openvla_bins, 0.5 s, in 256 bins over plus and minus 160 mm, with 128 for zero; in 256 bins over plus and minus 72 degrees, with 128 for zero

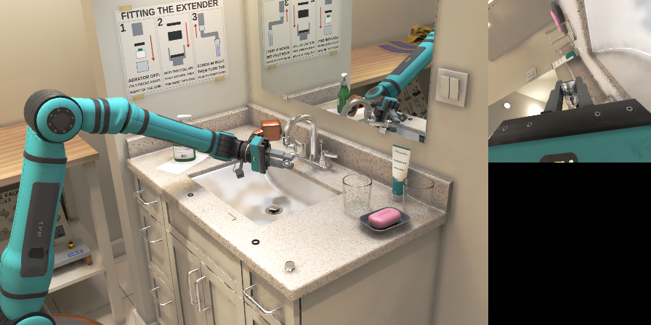R 138 -3 1582, 91 21 -34, 7 76 65, 24. Base. Camera 733, -6 -91 -41

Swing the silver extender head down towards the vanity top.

128 134 136 175 125 126 0 128 128 128
